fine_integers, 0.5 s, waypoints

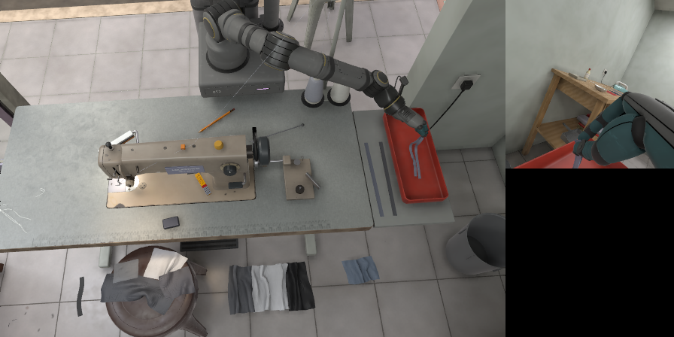R 411 584 884, 21 56 -80, 83 33 45, 0, tips 13 33 105, 14 45 106, 5 37 57. Base. Camera 990 57 1942, -43 0 -91, 6 100 -2
41089,58437,88449,-14870,-24587,-9402,0,1272,3251,10471,1395,4528,10554,515,3708,5688,0,0,0

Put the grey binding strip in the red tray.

34511,58514,80021,-16203,-22650,-5977,10,1298,3785,10271,1477,3991,10371,516,3707,5644,-5,-4,0
